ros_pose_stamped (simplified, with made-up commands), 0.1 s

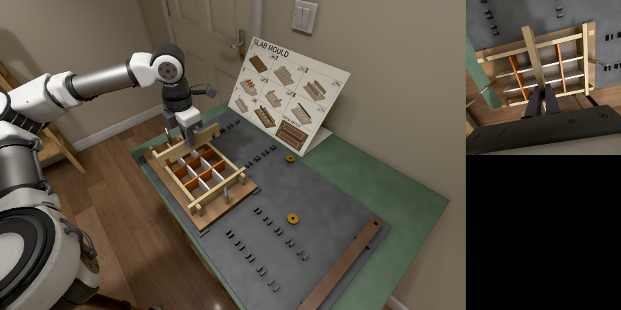R 585 192 169, -1 -1 -100, 0 -100 1, 9. Base. Camera 412 -240 596, 40 53 -74, 77 -64 -4
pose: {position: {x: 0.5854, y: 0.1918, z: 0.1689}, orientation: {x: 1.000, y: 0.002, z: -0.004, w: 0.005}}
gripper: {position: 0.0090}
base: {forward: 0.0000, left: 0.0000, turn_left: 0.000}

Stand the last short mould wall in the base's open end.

pose: {position: {x: 0.5851, y: 0.2490, z: 0.1727}, orientation: {x: 1.000, y: 0.002, z: -0.003, w: 0.002}}
gripper: {position: 0.0000}
